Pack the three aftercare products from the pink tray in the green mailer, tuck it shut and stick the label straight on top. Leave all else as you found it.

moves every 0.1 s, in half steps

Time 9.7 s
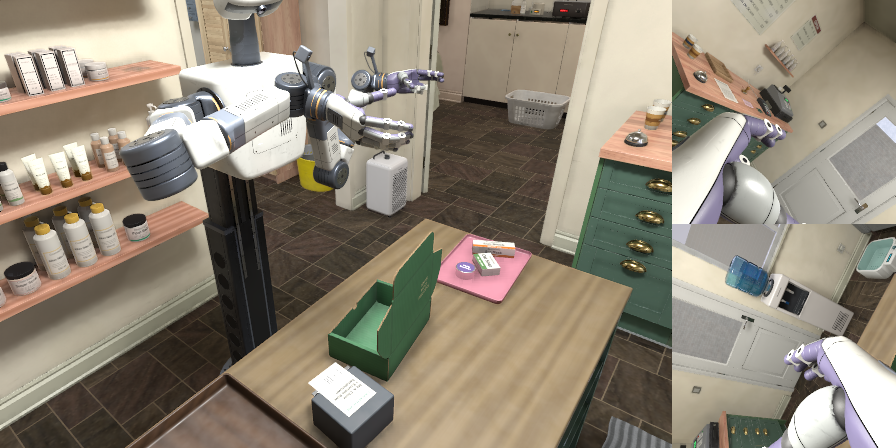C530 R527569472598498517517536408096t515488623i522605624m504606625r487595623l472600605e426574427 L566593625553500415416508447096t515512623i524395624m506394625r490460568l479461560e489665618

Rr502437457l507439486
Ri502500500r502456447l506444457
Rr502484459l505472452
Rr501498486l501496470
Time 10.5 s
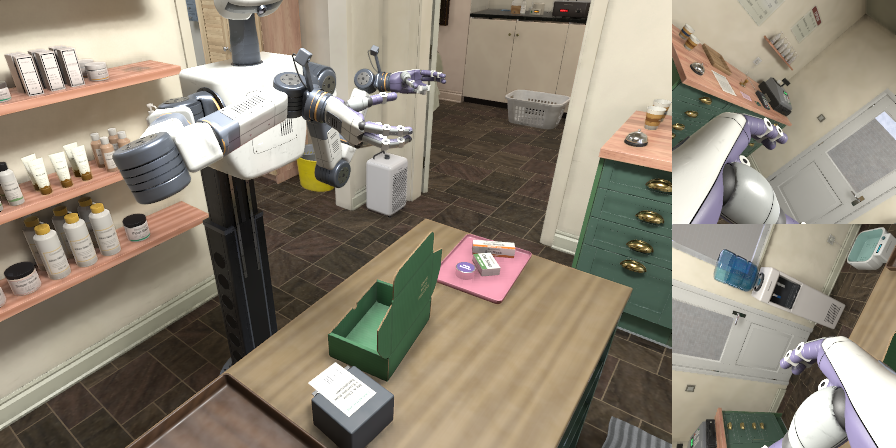C530 R527571468598500518516547413086t515496624i524594626m506598625r490540567l479539560e423575426 L569593622548501413413504452093t515508624i524401625m506398625r490460566l479461560e490665619

R475548420560496515500t500513500i500489500m500488500 L552488431496530524500t500497501m500501500
R466546419566496510500t500512500i500489500m500488500 L552492428496530527500t500490502i500504501m500504501r500500498l500500499
R460542424565498503500t500513500i500489500m500488500 L549494428497528528500t500499500i500501500m501500500r500500499l500499500
R455540428566500497500t500512500i500490500m501488500e388524510 L545498429499524530500t500492501i500504501m500505500l500500499
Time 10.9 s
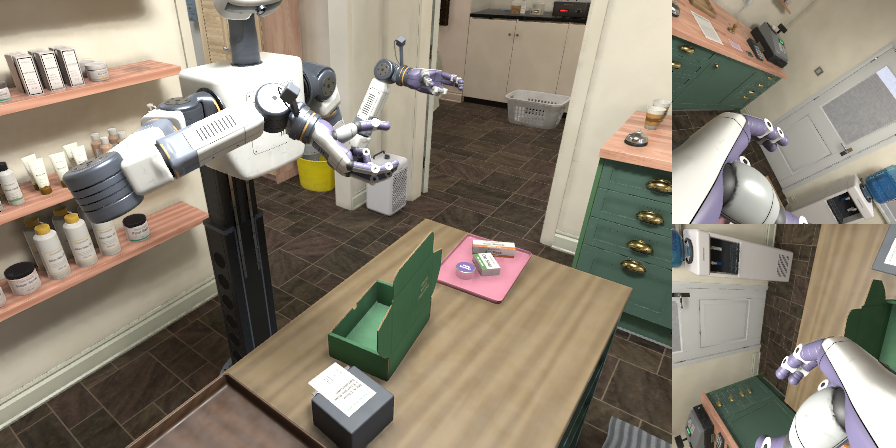C530 R520580452598496519514581443057t515510624i524581626m506584625r490540566l479539559e401582425 L579591606528506404405486471085t515502625i524404626m506400626r490460565l479461559e501659630

R452540430563504492500t500511500i500497500m500496500r500500499e390520518 L542500431503520534500t500485501i499507501m500508500r500500497l500500498
R447542427564506486500t500502500i500498500m500496500 L540502430505514540500t500503500i500498500m500501500r500500501l500500501
R443548428561510483500t500505499i500495499m500496499 L536502428511506541500t500507499l500500501
R438554432560514481500t501519496i499487498m500487497r500500498l500500498 L534504428513498541500t500511498r500500502
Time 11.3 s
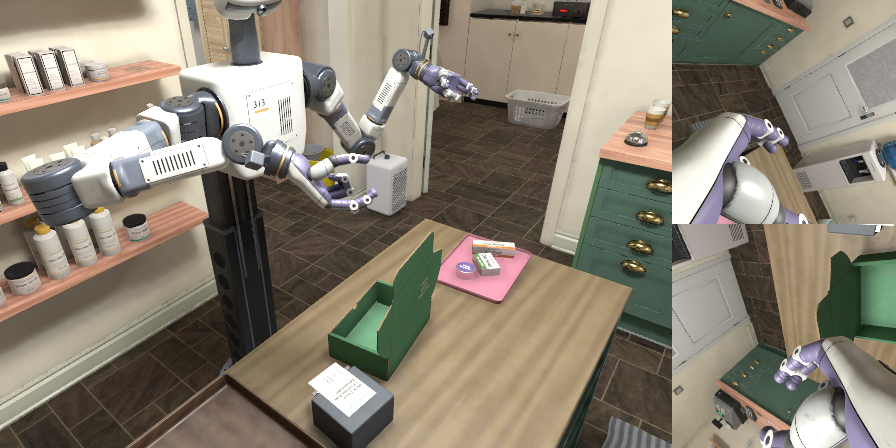C530 R509589437598480509522596482044t515518624i524576625m506577625r490540566l479539559e379586430 L586592592517516403411461477085t515502626i524403626m506403626r490460566l478461560e513649640

R436562439559518480500t500507499i500496499m500497499r500501500l501500500 L529506429515490537500i500498499
R435570444559520480500t500495501i500504501m500502501r500500501l500500501 L526510429517484533500
R439578458559520480500 L522512430517478527500
R443582469559520480500 L519514432517474520500
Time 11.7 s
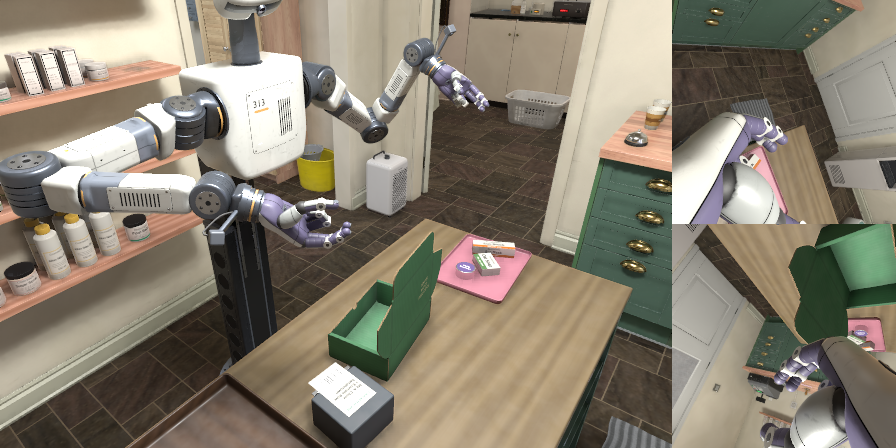C530 R496603426593467484535592518043t515518624i524576626m506576625r490540566l479539560e363586438 L592595577524532408425446462088t515505624i524402625m506402626r490460566l478461560e525635647

R456572485551518483500 L515516440512476508500
R468558496544514487500 L510516450509480498500
R475550505542514488500 L510516453509484492500
R478552508548516486500 L509518448511488485500
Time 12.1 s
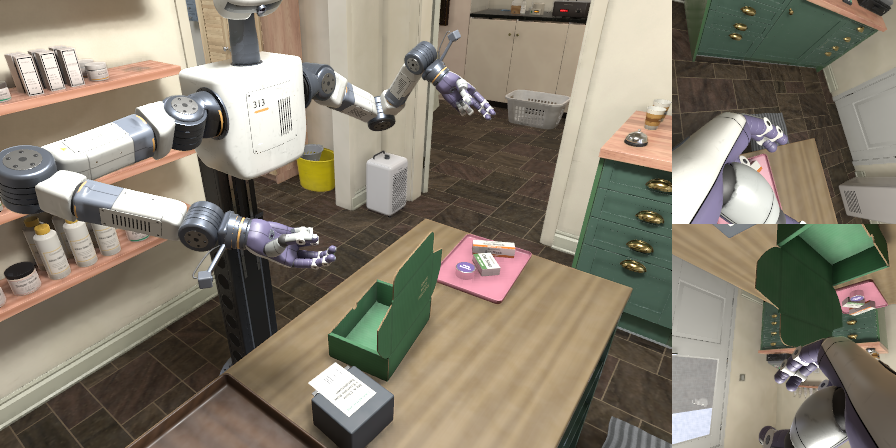C530 R489615424587467462547577542045t515517624i524577626m506577625r490540566l478539560e359585441 L595598567536538415430451448088t515505624i524402625m506402626r490460566l478461560e532625649

R483556511555518485500 L510524440513492478500
R490554513558518483500 L510528437515498472500
R495550512560518484500 L510532437517504467500
R499546514560518484500 L508534441519512466500
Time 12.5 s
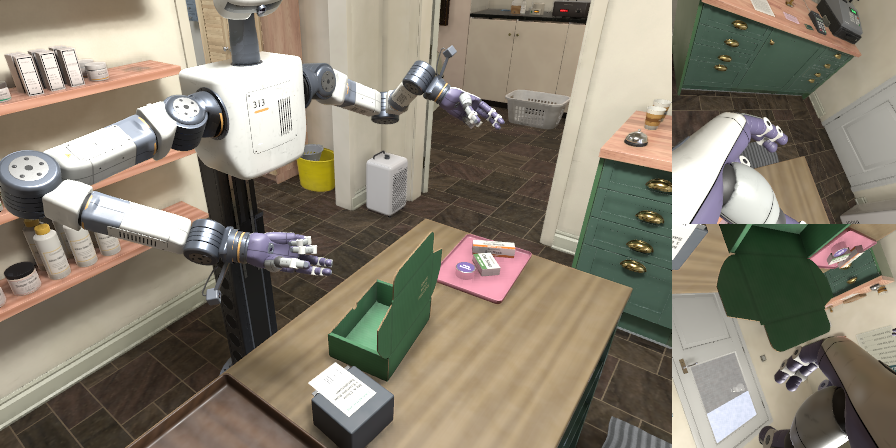C530 R486627425577478440562549562045t515517624i524577626m506577625r490540566l478539560e360587440 L597604554545539419422472444088t515505624i524402625m506402626r490460566l478461560e537620648

R504542515561518483500 L507536442519520466500
R510538515562520484500 L506538445522528466500
R512536514561520486500 L505538446523532468500
R514538514559520487500 L505540449525536471500e501492507
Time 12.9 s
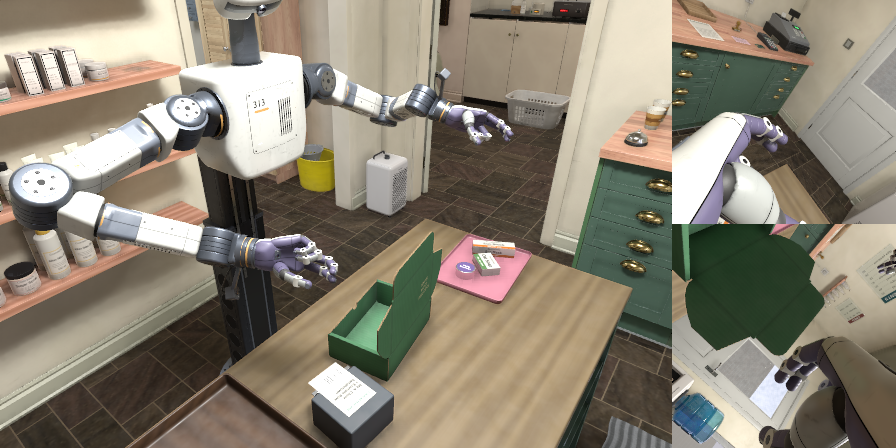C530 R487635428566500425574513566045t515517624i524577626m506577625r490540566l478539560e364592438 L598612543538542417409500458088t515505624i524402625m506402626r490460566l478461560e537622647

R519536513559520487500 L503542451527538473500e505484509
R523536515561520488500 L503542453526540475500e508478506
R524534516562522490500 L503544456526542475500e510478502
R525534518562522490500 L502544459526542478500e514476498
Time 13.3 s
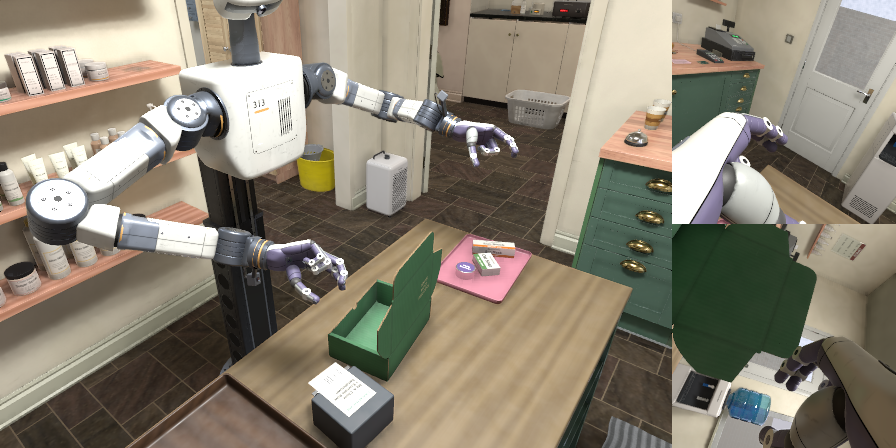C530 R492644431556529422583481552045t515517624i524577626m506577625r490540566l478539560e371599435 L598621533523552418403522487088t515505624i524402625m506402626r490460566l478461560e539619648

R526534522560522491500 L501546460526540481500e517478496
R529536525562522493500 L499546462527540483500
R530534530561522496500 L498550463527538485500
R531532534561522496500 L496550467524536488500
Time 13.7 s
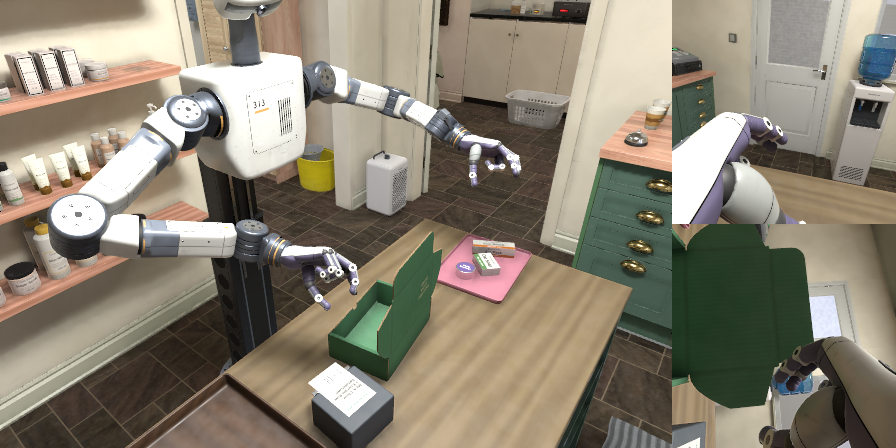C530 R497652436546559433588459525045t515517624i524577626m506577625r490540566l478539560e379606433 L597632526508566425407533519088t515505624i524402625m506402626r490460566l478461560e543614646

R533530540561522498500 L494552468522534489500
R533528546562522500500 L493554472524532491500
R534524550561522501500 L492554475523530494500
R533522556562522503500 L492556478523526496500
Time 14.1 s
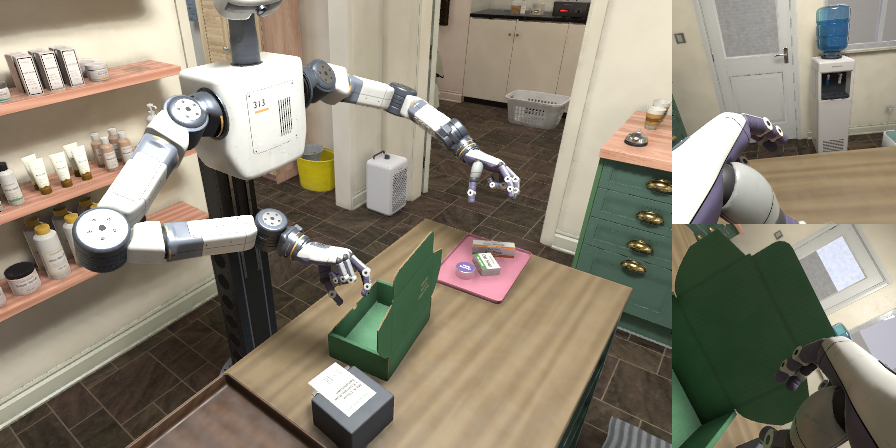C530 R503659447537583458589456492045t515517624i524577626m506577625r490540566l478539560e388613433 L595643520496577436416533544088t515505624i524402625m506402626r490460566l478461560e548611641

R533520561564520504500e556524498 L491558479522524498500
R531514568562520506500e556520498 L487560482521520501500
R530510574560518510500 L487560487524516504500
R529504582561518511500 L486562493522510508500
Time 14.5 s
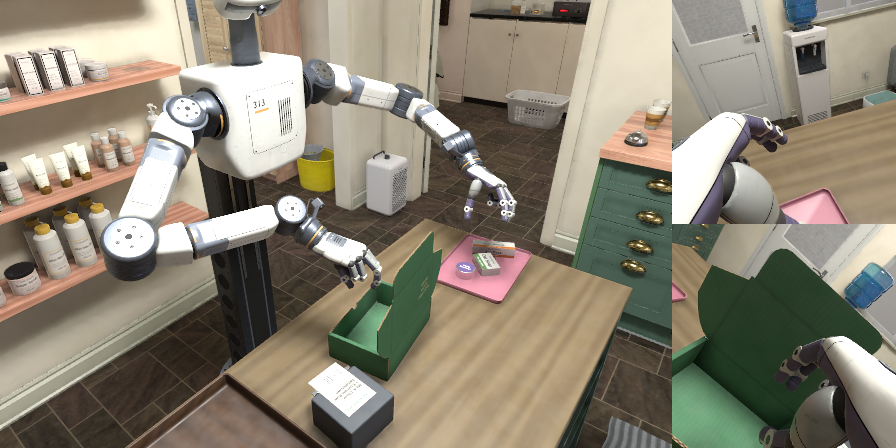C530 R510662463529595494588471462045t515517624i524577626m506577625r490540566l478539560e400618432 L592656518487586450423523559088t515505624i524402625m506402626r490460566l478461560e552611635

R526498585561516514500 L488564495518504509500
R523494590560514515500 L486568499515498508500
R520500587555512516500e553520510 L484568503514496507500
R512540555535508510500e528526515 L484568508512496508500
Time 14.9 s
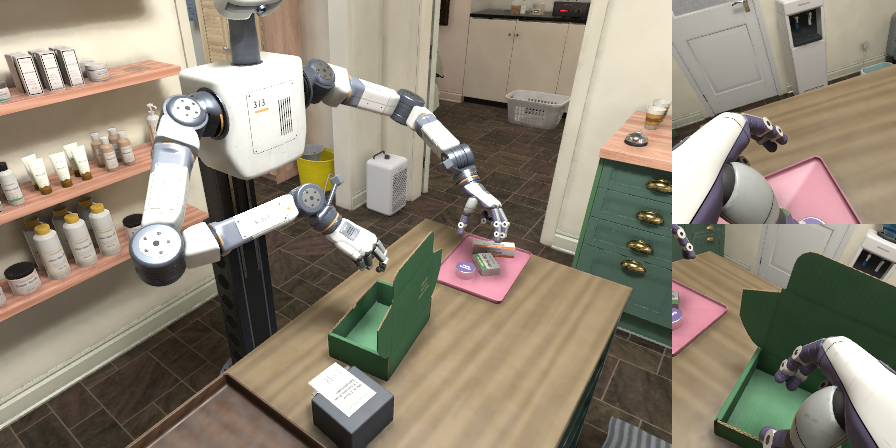C530 R514662481521593529585498447045t515517624i524577626m506577625r490540566l478539560e411623434 L589670518482589459421512560088t515505624i524402625m506402626r490460566l478461560e552615630

R504578520 L485562510509496508500
R498568504503500500500 L491542508
R499528498
hold
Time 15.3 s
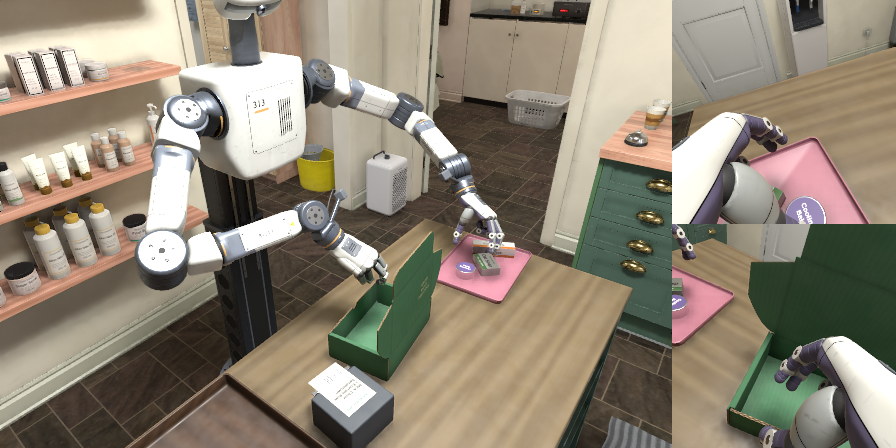C530 R514673482520593532585500447045t515517624i524577626m506577625r490540566l478539560e411628437 L587677519480590461420508560088t515505624i524402625m506402626r490460566l478461560e551618629

R500500500 L500500500
hold
R497516503t500506500i500494500m500495500
R494544505
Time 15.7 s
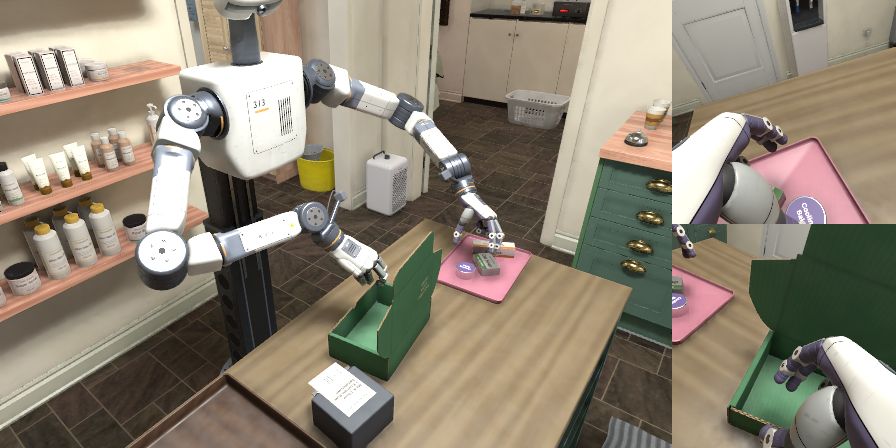C530 R514675483520593532585500447041t515519624i524574626m506575625r490540566l478539560e411628437 L587677519480590461420508560088t515505624i524402625m506402626r490460566l478461560e551618629

R492564506t500506500i500494500m500495500
R494564505t500505500i500493500m500495500
R497556503t500504500i500493500m500495500e497518513
R500550503t500504500i500493500m500495500
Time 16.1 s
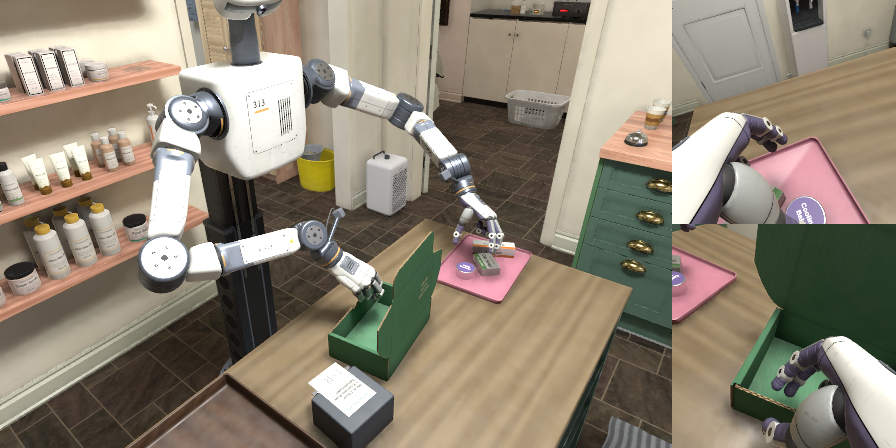C530 R513687484520593532585500447027t515525625i524566626m506568625r490540566l478539560e409633441 L587677519480590461420508560088t515505624i524402625m506402626r490460566l478461560e551618629

R502538499t500504500i500493500m500495500
R500520500t500504500i500493500m500495500
Rt500505500i500493500m500495500
Rt499505500i500493499m500495500
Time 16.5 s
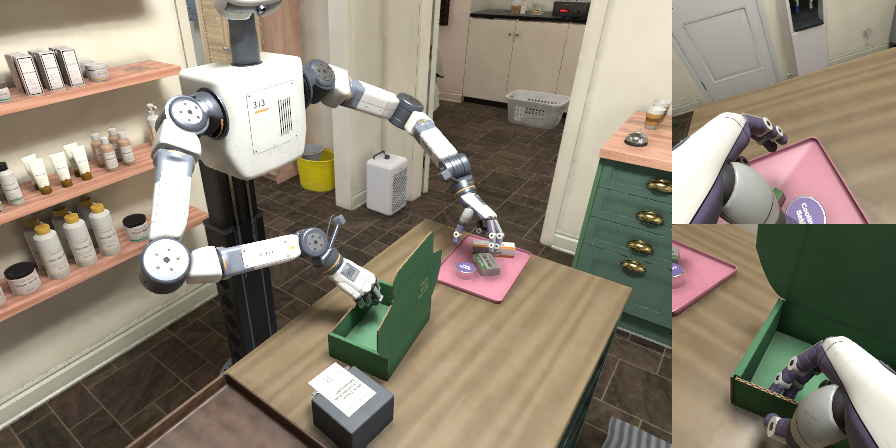C530 R513691484520593532585500447015t516530625i524558626m506562625r490540566l478539560e409635442 L587677519480590461420508560088t515505624i524402625m506402626r490460566l478461560e551618629

Rt499505500i500493499m500495500
Rt500505500i500494500m500495500 L500500500
Rt500505500i500496500m500495500
Rt500505500i500500499m500495500
